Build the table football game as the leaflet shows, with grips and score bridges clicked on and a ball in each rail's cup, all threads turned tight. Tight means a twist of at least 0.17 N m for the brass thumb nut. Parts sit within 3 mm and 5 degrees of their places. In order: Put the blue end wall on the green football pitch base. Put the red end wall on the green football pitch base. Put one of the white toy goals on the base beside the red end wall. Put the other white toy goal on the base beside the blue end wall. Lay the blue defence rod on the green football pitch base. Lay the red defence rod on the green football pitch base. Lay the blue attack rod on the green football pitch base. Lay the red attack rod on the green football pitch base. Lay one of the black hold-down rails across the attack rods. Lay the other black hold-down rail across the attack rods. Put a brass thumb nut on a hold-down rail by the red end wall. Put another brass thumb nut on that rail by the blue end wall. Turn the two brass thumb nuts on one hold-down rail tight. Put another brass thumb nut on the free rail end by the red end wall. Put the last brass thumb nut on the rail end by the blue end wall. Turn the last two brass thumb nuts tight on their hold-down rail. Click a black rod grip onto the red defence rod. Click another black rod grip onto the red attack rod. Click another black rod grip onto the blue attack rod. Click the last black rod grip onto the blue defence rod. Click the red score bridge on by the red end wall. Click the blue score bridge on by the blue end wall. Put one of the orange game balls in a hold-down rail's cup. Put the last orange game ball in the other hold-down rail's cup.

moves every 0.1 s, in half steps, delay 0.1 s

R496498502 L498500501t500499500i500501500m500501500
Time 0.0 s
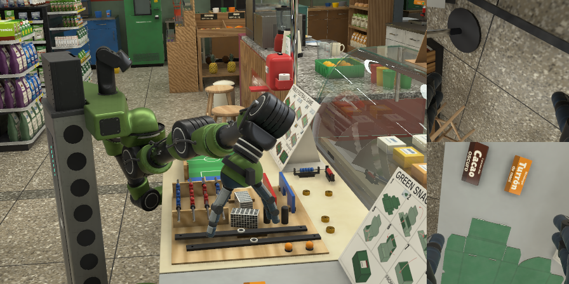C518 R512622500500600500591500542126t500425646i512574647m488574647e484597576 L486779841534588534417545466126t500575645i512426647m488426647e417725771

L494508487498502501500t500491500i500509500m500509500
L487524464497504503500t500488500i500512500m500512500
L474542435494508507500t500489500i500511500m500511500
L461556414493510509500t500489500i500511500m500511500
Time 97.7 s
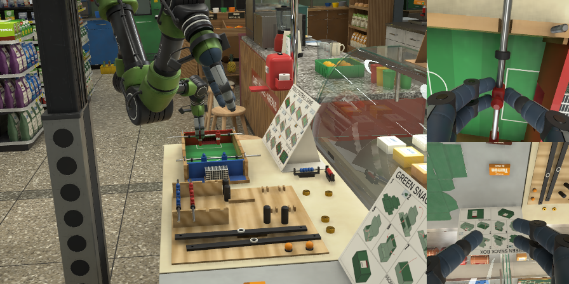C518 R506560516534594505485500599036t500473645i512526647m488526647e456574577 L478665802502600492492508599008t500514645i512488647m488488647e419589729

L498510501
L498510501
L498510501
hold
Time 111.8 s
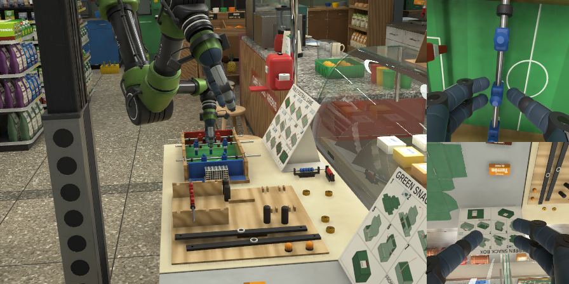C518 R506560516534594505485500599036t500473645i512526647m488526647e456574577 L490667780499600508507508401021t500520646i512482646m488481647e428588737

hold
hold
hold
hold
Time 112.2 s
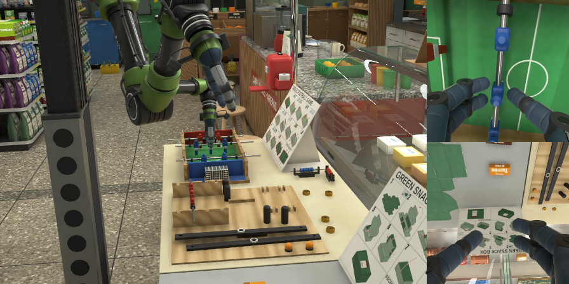C518 R506560516534594505485500599036t500473645i512526647m488526647e456574577 L490667780499600508507508401021t500520646i512482646m488481647e428588737

hold
hold
hold
hold
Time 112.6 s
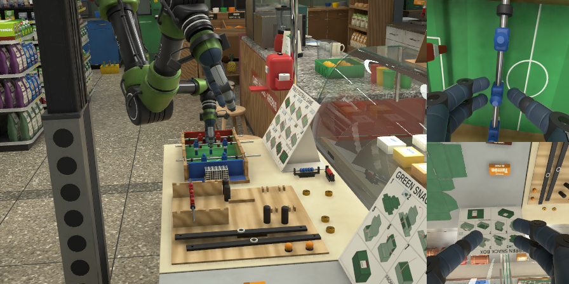C518 R506560516534594505485500599036t500473645i512526647m488526647e456574577 L490667780499600508507508401021t500520646i512482646m488481647e428588737

hold
hold
hold
hold
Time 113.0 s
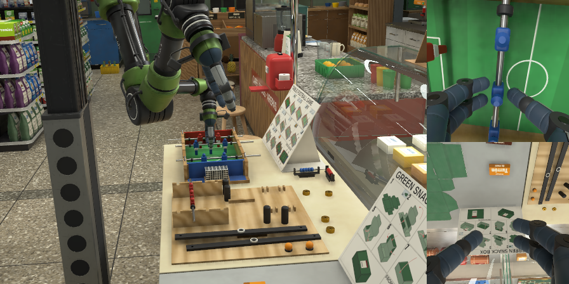C518 R506560516534594505485500599036t500473645i512526647m488526647e456574577 L490667780499600508507508401021t500520646i512482646m488481647e428588737

hold
hold
L498488501
L499476498
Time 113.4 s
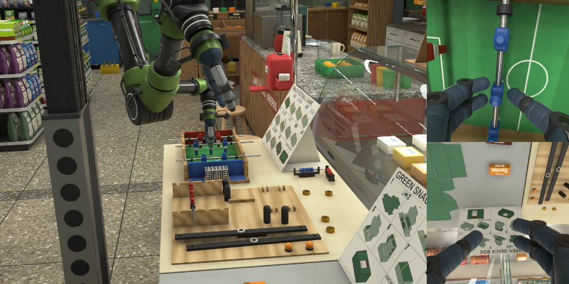C518 R506560516534594505485500599036t500473645i512526647m488526647e456574577 L490667780499600508507508401021t500520646i512482646m488481647e428588737

L500466496500502500500
L498464490t500503499i500497500m500498499
L497464477500504500500
L496468465499504498500t500502500m500498500
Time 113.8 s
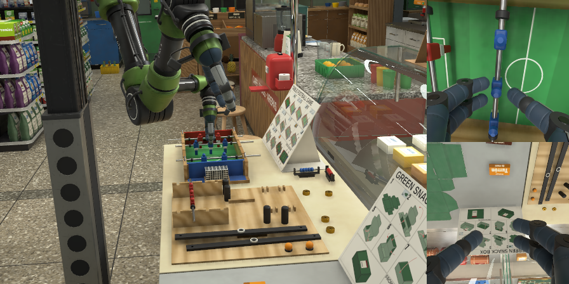C518 R506560516534594505485500599036t500473645i512526647m488526647e456574577 L491662779499600508506508401022t500521646i512481646m488481647e427589736

L496474451499506498500
L495478443499506498500
L494480435500508500500
L491482430498510501500
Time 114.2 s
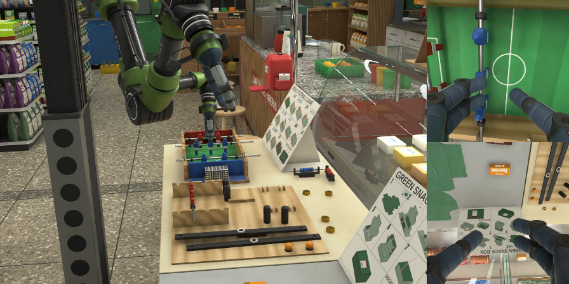C518 R506560516534594505485500599036t500473645i512526647m488526647e456574577 L490657771500600508503508400026t500523645i512479647m488479647e422589732

L491484423497512499500
L491486419497514499500
L489486413497516499500
L486488408497520499500
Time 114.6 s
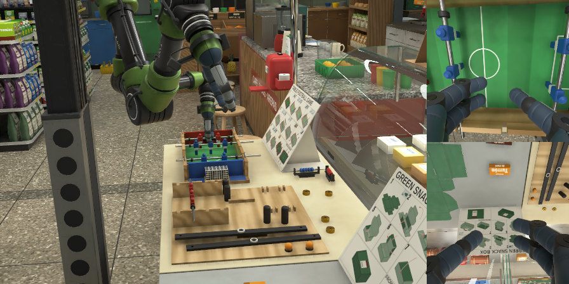C518 R506560516534594505485500599036t500473645i512526647m488526647e456574577 L489654758501600508496508400026t500523645i512479647m488479647e416589727

L487488403497524499500
L486490397497526499500
L486490391497530499500
L484492387496534500500
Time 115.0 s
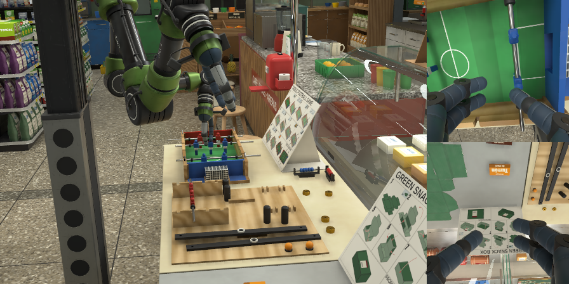C518 R506560516534594505485500599036t500473645i512526647m488526647e456574577 L488652740502600507482507402026t500523645i512479647m488479647e408588726

L482494382496538500500
L481494375496542500500
L480496369496546502500
L478498364494552502500
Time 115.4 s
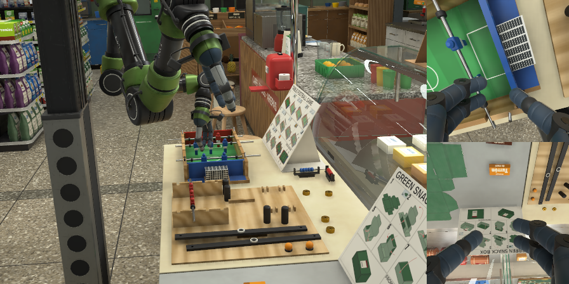C518 R506560516534594505485500599036t500473645i512526647m488526647e456574577 L485651718503600506461506408026t500523645i512479647m488479647e404588730

L478502357494556502500
L476504354494562502500
L476508349495566504500
L475512347495570504500
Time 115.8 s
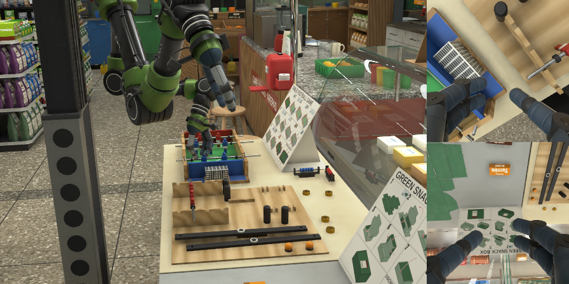C518 R506560516534594505485500599036t500473645i512526647m488526647e456574577 L482651693503600503432505426026t500523645i512479647m488479647e411589734

L476518349495572504500
L478522357497572503500
L479526376498564505500
L484528398497556503500
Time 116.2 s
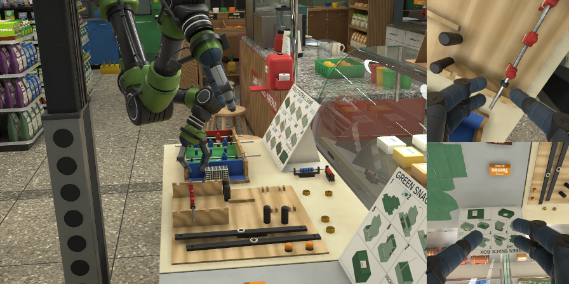C518 R506560516534594505485500599036t500473645i512526647m488526647e456574577 L478654666502600501408502462026t500523645i512479647m488479647e426589726

L488530427497542503500
L493528453499528503500
L495520478498516501500
hold
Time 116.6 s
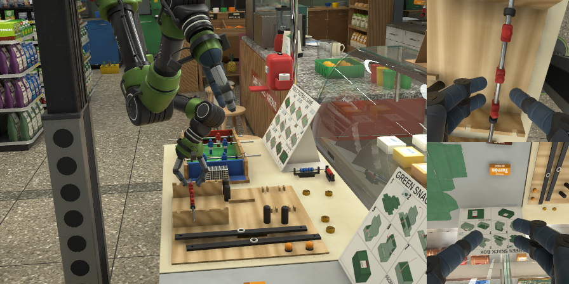C518 R506560515534594505485500599036t500473645i512526647m488526647e456574577 L476660651500600501401500490026t500523645i512479647m488479647e435586714

hold
hold
hold
hold
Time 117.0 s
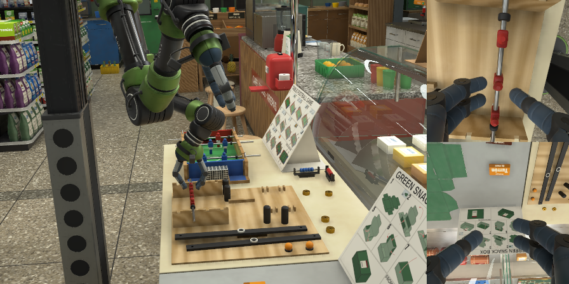C518 R506560516534594505485500599036t500473645i512526647m488526647e456574577 L476661650500600500400500493026t500523645i512479647m488479647e436586713

L498502501
L500512500500498500500
L500524500
L498532501
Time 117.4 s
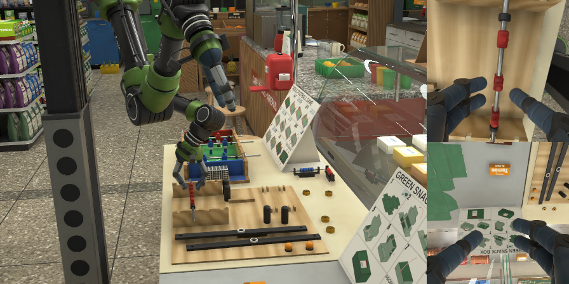C518 R506560515534594505485500599036t500473645i512526647m488526647e456574577 L476662649500600500400500493026t500523645i512479647m488479647e436586713

L496538502t500496500i500504500m500505500
L496534502t500495500i500505500
L499526503500500500500t500495500i500505500m500506500
Lt500495500i500505500m500506500
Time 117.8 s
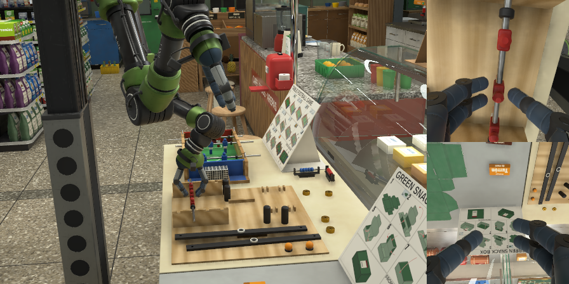C518 R506560516534594505485500599036t500473645i512526647m488526647e456574577 L476668649500600500400500492021t500520646i512481647m488482647e438585711

L499504503t500495500i500505500m500506500
Lt500495500i500505500m500506500
Lt500500499i500505500m500501500
Lt500498499i500501500m500503499
